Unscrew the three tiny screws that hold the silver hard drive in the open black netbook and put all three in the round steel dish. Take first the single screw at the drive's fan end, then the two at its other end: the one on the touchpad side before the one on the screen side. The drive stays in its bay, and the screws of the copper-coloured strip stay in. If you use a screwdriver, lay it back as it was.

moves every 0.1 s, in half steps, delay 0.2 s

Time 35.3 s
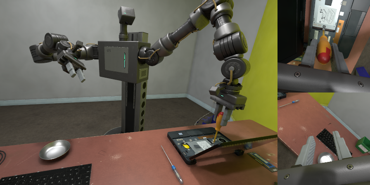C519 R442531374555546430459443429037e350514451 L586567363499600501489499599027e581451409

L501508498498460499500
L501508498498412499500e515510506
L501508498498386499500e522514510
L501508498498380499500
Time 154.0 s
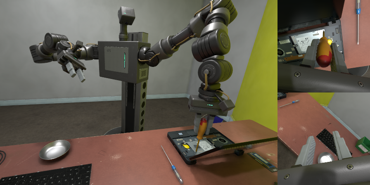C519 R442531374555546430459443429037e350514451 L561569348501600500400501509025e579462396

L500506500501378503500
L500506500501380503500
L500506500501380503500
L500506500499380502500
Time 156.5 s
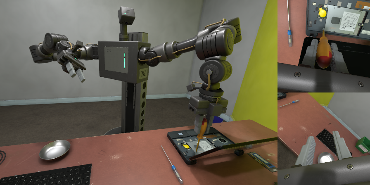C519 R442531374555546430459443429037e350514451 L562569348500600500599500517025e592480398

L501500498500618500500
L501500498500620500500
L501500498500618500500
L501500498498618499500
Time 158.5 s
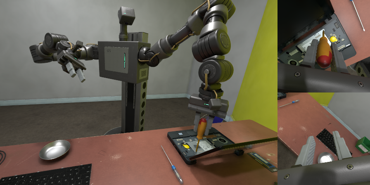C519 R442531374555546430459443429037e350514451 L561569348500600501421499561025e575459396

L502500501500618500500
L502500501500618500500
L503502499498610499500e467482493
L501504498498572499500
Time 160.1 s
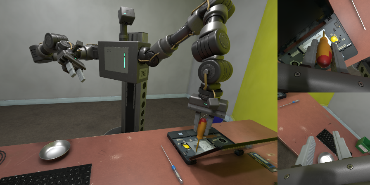C519 R442531374555546430459443429037e350514451 L561569348501600500412501547025e576460396

L500506500499378502500
L500506500502378501500
L500506500501378503500
L500506500499378502500
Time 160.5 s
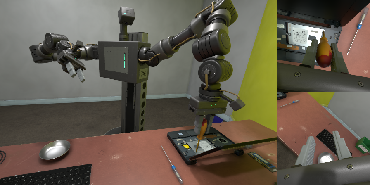C519 R442531374555546430459443429037e350514451 L561569348501600500405501468025e581464397

L500506500499380502500
L500506500499378502500e520524502
L500506500499378502500
L500506500499378502500
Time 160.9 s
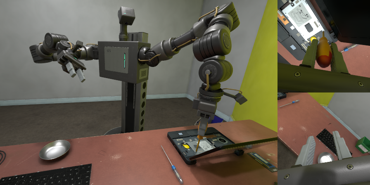C519 R442531374555546430459443429037e350514451 L562569348501600500459501409025e585469397

L500506500499380502500
L498506499499378502500
L498506499499378502500
L500506500499378502500
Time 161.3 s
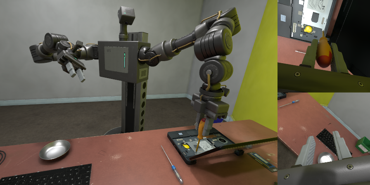C519 R442531374555546430459443429037e350514451 L562569348501600501539500408025e588473397

L499506502499378502500
L499506502500380500500
L499506502500386500500
L499506502500424500500
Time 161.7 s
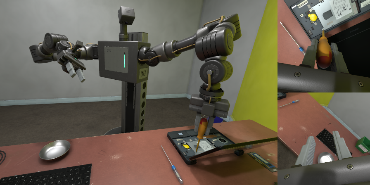C519 R442531374555546430459443429037e350514451 L562569348500600500594500466025e591478398

L500506500499466502500
L500506500
hold
hold
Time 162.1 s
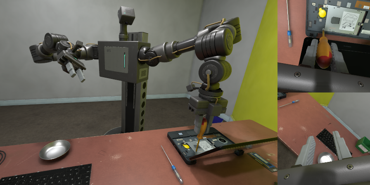C519 R442531374555546430459443429037e350514451 L561569348501600500598499518025e591480398

L500504500e497494501
L500500500500506500500e491484500
L500500500500542500500e488476500
L500500500500582500500
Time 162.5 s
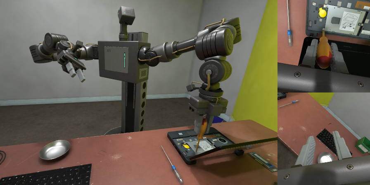C519 R442531374555546430459443429037e350514451 L561569348500600500598500518025e591480398

L500500500500608500500
L501500498500614500500
L501500498500614500500
L501500498500614500500
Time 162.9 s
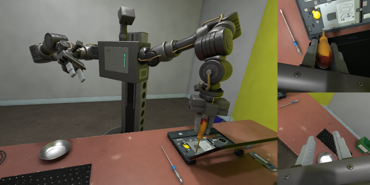C519 R442531374555546430459443429037e350514451 L561569348500600500596500471025e589475398

L501500498498614499500
L501500498498614499500
L501500498498614499500
L499500497498614499500
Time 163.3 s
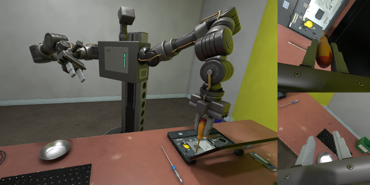C519 R442531374555546430459443429037e350514451 L561569348499600500547501412025e587471398

L498500499498616499500
L498500499498616499500
L498500499498616499500
L501500498498614499500
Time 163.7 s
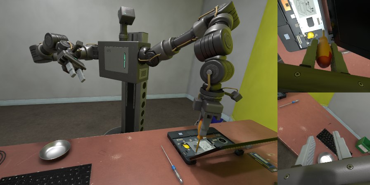C519 R442531374555546430459443429037e350514451 L561569348499600501470501405025e583467397

L501500498498614499500
L500500500497614501500
L498500499497614501500
L498500499498616499500
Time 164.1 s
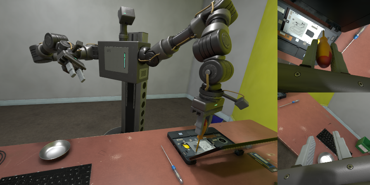C519 R442531374555546430459443429037e350514451 L561569348500600501410500455025e579463396

L498500499498614499500
L500500500500614500500
L500500500499616502500
L501500503500616500500
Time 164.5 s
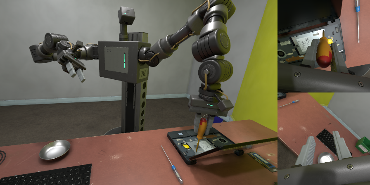C519 R442531374555546430459443429037e350514451 L561569348500600500405500532025e575459396

L501500503498614499500
L502500501498612499500
L502500501500614500500
L503500499500608500500
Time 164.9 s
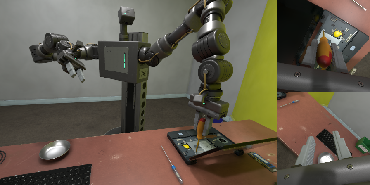C519 R442531374555546430459443429037e350514451 L561569348500600500457500591025e571455395

L501504498498570499500
L501506498498522499500
L500506500498462499500
L501506498500414500500
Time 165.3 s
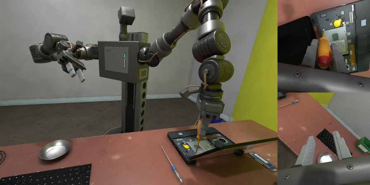C519 R442531374555546430459443429037e350514451 L561569348500600500524500597025e566453394

L501506498500390500500
L501506498500384500500
L500506500500382500500
L500506500500382500500
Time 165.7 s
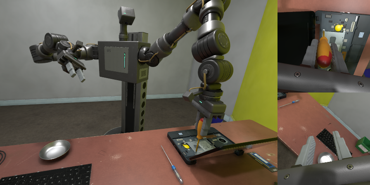C519 R442531374555546430459443429037e350514451 L561569348500600500480500598025e569455395

L500506500500382500500
L501506498500382500500
L501506498499384502500
L501506498499384502500
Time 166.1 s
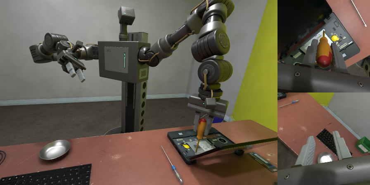C519 R442531374555546430459443429037e350514451 L561569348501600500416501554025e575459396

L500506500499384502500
L500506500500382500500
L500506500500382500500
L500506500501384503500
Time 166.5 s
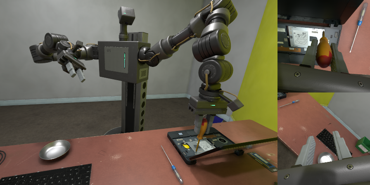C519 R442531374555546430459443429037e350514451 L561569348500600500403500478025e580463397

L500506500499384502500
L500506500499384502500
L500506500499384502500
L500506500499382502500
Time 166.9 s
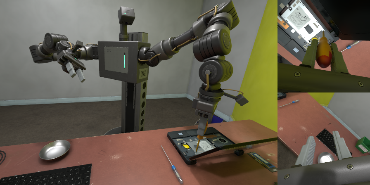C519 R442531374555546430459443429037e350514451 L562569348501600500448501415025e584468397

L500506500499382502500
L500506500499384502500
L500506500499382502500
L500506500499382502500
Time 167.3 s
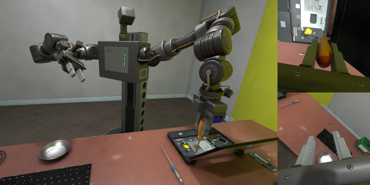C519 R442531374555546430459443429037e350514451 L562569348501600500525500403025e587472397

L500506500499384502500
L498506499499384502500
L498506499500384500500
L498506499500392500500
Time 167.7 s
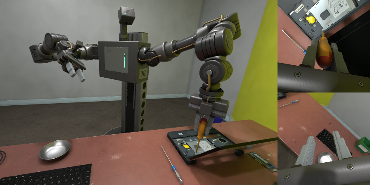C519 R442531374555546430459443429037e350514451 L562569348500600500587500450025e590477398

L500506500499428502500
hold
hold
L498506499500498500500
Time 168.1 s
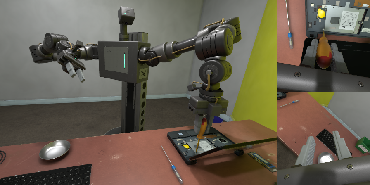C519 R442531374555546430459443429037e350514451 L561569348500600500599500517025e591480398

hold
hold
hold
L500496500e500490504
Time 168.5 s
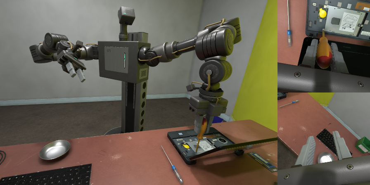C519 R442531374555546430459443429037e350514451 L561569348500600500598500520025e591480398

L500484500e496478507
L500470500e491466508
L500466500498508499500e491466508
L499476502500546500500
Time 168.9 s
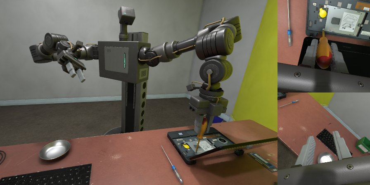C519 R442531374555546430459443429037e350514451 L562568348500600500598500520025e591478398

L500490500500588500500
L500500500500612500500
L500500500500618500500
L500498500500620500500
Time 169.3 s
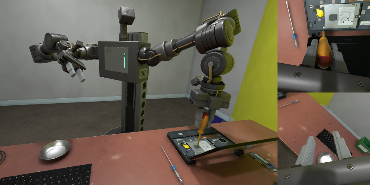C519 R442531374555546430459443429037e350514451 L561563348500600500600500490025e589473399

L500498500500620500500e491486500
L499500502500620500500
L500500500500620500500
L500500500500622500500
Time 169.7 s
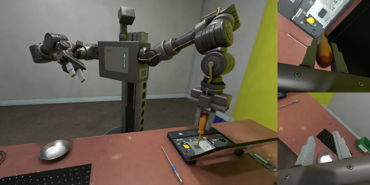C519 R442531374555546430459443429037e350514451 L561563348500600500561500420025e587469399

L500500500500620500500
L499500502500620500500
L500494504497612501500
L496474511496576502500
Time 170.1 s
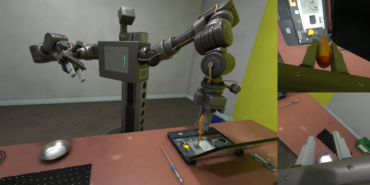C519 R442531374555546430459443429037e350514451 L561563348500600501481501402025e584465399

L489452524494540506500
L463440529491522511500
L436444528488522516500
L413462515486528520500
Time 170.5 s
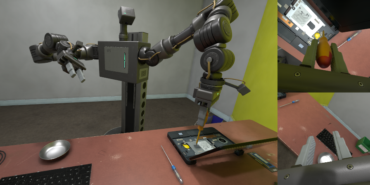C519 R442531374555546430459443429037e350514451 L561559350498600499432498427025e584460403

L400480503485530522500
L392490496485530522500
L391490498484530523500
L390488499484532523500
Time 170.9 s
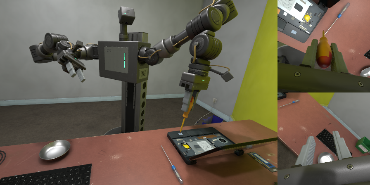C519 R442531374555546430459443429037e350514451 L545551354485598491421482441025e588459409

L392488500483532525500e497516482
L391488498484530523500e491514476
L391488498483530522500e488516472
L390488499483530522500e487518467
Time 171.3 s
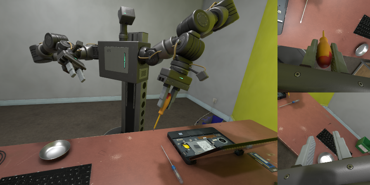C519 R442531374555546430459443429037e350514451 L523549354467593486415464462025e588462406

L392486500483532525500e480516466
L392486500483530525500
L392488500483530525500
L392488500484530523500
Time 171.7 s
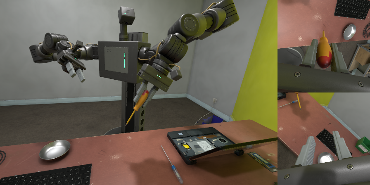C519 R442531374555546430459443429037e350514451 L501546354450585485416448485025e584464400

L393486501484532523500
L393486501483532522500
R502502497 L397486503483530522500
R515512481 L411488502486526520500
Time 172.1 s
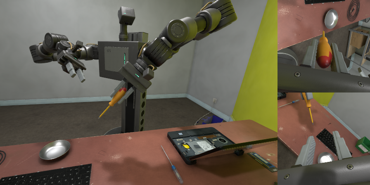C519 R442531374555546430459443429037e350514451 L480544355435575489424435509025e576466391

R531524462 L428490501490520517500
R541532452 L460496498494510510500
R540532454 L485500498497504505500
R525520473
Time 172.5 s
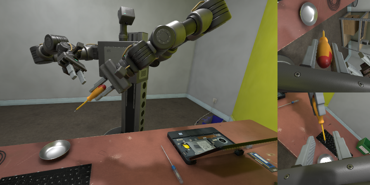C519 R444533370555546430459443429037e353516448 L461541355424565495437428528025e566468384

hold
R498500499
L500500500
hold
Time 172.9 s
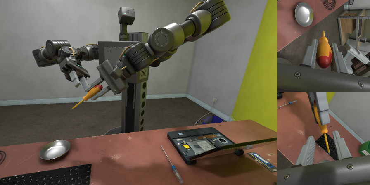C519 R450537364555546431459443429037e359519444 L460541355422563496439427530025e565469383

hold
R512512486
R522524469501502498500
R530532460
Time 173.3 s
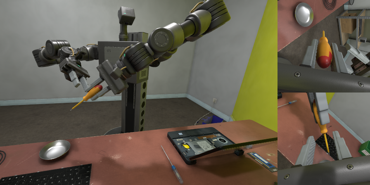C519 R450538364555546430459443429037e359519444 L460541355422563496439427530025e565469383

R530530460503502499500
R526524466
R521518475
R510510487
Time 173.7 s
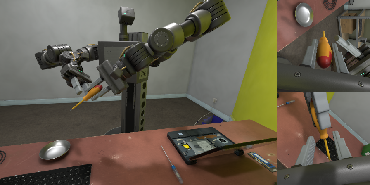C519 R455543356555546430458444429037e366522440 L460541355422563496439427530025e565469383

R505502496
hold
hold
hold
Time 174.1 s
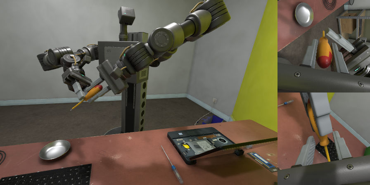C519 R458546353555546431457444429037e370523439 L460541355422563496439427530025e565469383

R500500500500500500464
hold
hold
hold
hold
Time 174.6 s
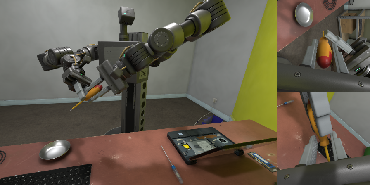C519 R458545353555546431457444429020e370523438 L460541355422563496439427530025e565469383

hold
hold
hold
L500498500500500500519
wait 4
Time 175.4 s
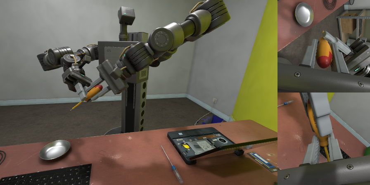C519 R458546353555547431457444429018e370523438 L460541355422563496439427530033e565469383

hold
L508492502
L526478503
R500498500511510485500 L546462503
R500498500532526461500 L559452506
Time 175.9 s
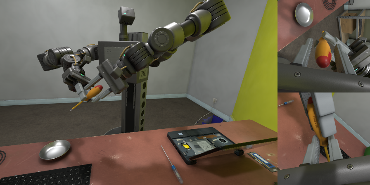C519 R458546353555547431457444429018e370523438 L460541355422563496439427530044e566469383

R502498501548540440500 L549464507498504503500
R500500500555546432500 L523494508493514508500
R500500500556548430500 L502518508490520513500
R498502499556546430500 L495528509489522515500
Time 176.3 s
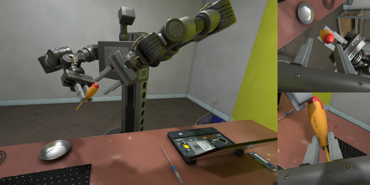C519 R458545353555546431436470429018e371527439 L470533356422562496440426531044e577469390

R500500500556546430500 L496526511489522515500
R501498503556546430500 L496524511489524515500
R501498503556548430500 L496524511488524516500
R498500499556546430500 L497526510488522516500
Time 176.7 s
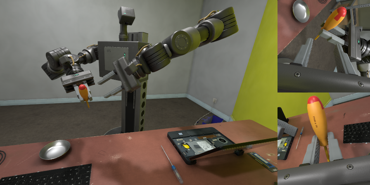C519 R458546353555546431417530454018e375536439 L470537358416555503452424544044e579476388

R501500498545536445500 L498522508491518511500
R500500500523520472500
hold
hold
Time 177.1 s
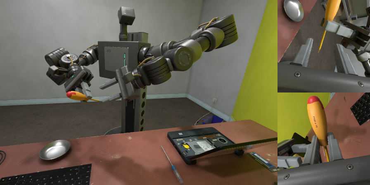C519 R458546353555546431434575498018e381543440 L469542360412546513468424556044e579482386

R500498500500500500500
hold
L497502501500500500474
L484508504
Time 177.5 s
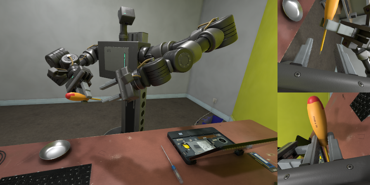C519 R458546353555546431437577502018e381544440 L469542360412546514469424557044e579482385

L469514505501502498500
L462518506
L463518504501502498500
L467516506
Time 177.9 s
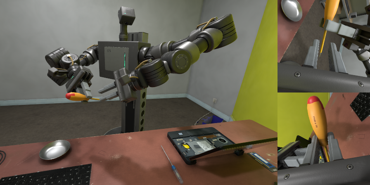C519 R458545353555547431437577502018e381544440 L466544361413547514469424557018e576481383

L474514506
L484508504
hold
hold
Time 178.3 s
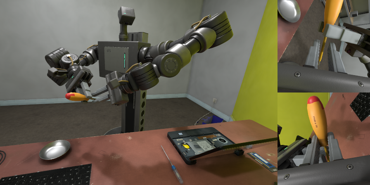C519 R458545353555547431437577502018e381544440 L460547362413547515469424556018e569481379

hold
L500500500500500500482
hold
hold
